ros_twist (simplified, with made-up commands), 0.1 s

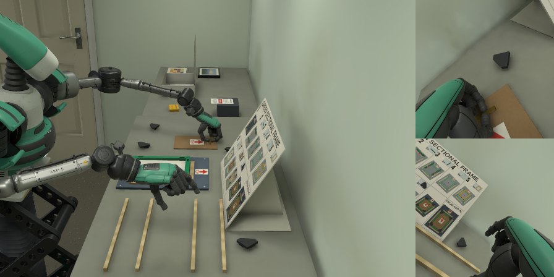R 573 -333 163, 47 4 -88, 88 7 47, 54, tips 15 0 125, 15 94 126, 6 44 75, -10 41 66, -22 39 59. L 659 358 0, 0 0 -100, -100 -3 0, 0, tips 18 -35 105, 19 -53 107, 6 -43 70, -10 -40 62, -21 -40 56. Base. Camera 638 -1287 760, 0 91 -41, 100 0 2

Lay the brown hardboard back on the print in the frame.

right_twist: {linear: {x: 0.000, y: 0.000, z: 0.000}, angular: {x: 0.00, y: 0.00, z: 0.00}}
right_gripper: {position: 0.054}
right_thumb: {thumb_x: 0.000, thumb_y: 0.000, thumb_z: 0.000}
right_index: {index_x: 0.000, index_y: 0.000, index_z: 0.000}
right_middle: {middle_x: 0.000, middle_y: 0.000, middle_z: 0.000}
right_ring: {ring_x: 0.000, ring_y: 0.000, ring_z: 0.000}
right_little: {little_x: 0.000, little_y: 0.000, little_z: 0.000}
left_twist: {linear: {x: 0.000, y: 0.000, z: 0.000}, angular: {x: 0.00, y: 0.00, z: 0.00}}
left_gripper: {position: 0.000}
left_thumb: {thumb_x: 0.000, thumb_y: 0.000, thumb_z: 0.000}
left_index: {index_x: 0.000, index_y: 0.000, index_z: 0.000}
left_middle: {middle_x: 0.000, middle_y: 0.000, middle_z: 0.000}
left_ring: {ring_x: 0.000, ring_y: 0.000, ring_z: 0.000}
left_little: {little_x: 0.000, little_y: 0.000, little_z: 0.000}
cmd_vel: {linear: {x: 0.000, y: 0.000}, angular: {z: 0.00}}
